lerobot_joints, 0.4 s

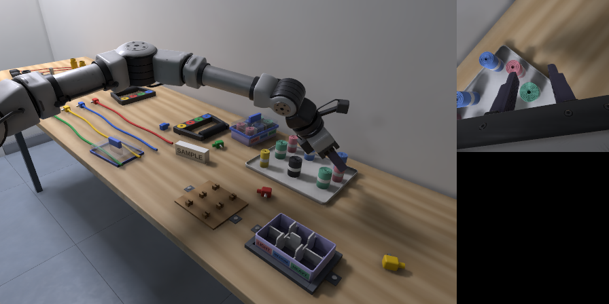R joints 5 97 99 78 107 49 -41, 766 -533 92, 40 -52 -76, -79 -61 0, 44. Torso joints 585. Base. Camera 67 -637 499, 74 44 -51, 52 -85 1
{"j1.pos": 5.4, "j2.pos": 96.7, "j3.pos": 99.0, "j4.pos": 77.7, "j5.pos": 106.7, "j6.pos": 48.9, "j7.pos": -40.9, "grip.pos": 40, "t1.pos": 585.0, "forward.pos": 0.0, "left.pos": 0.0, "turn_left.pos": 0.0}

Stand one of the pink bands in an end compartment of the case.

{"j1.pos": 7.8, "j2.pos": 92.6, "j3.pos": 95.4, "j4.pos": 63.5, "j5.pos": 95.5, "j6.pos": 46.1, "j7.pos": -15.9, "grip.pos": 40, "t1.pos": 585.0, "forward.pos": -0.1, "left.pos": 0.0, "turn_left.pos": 0.0}
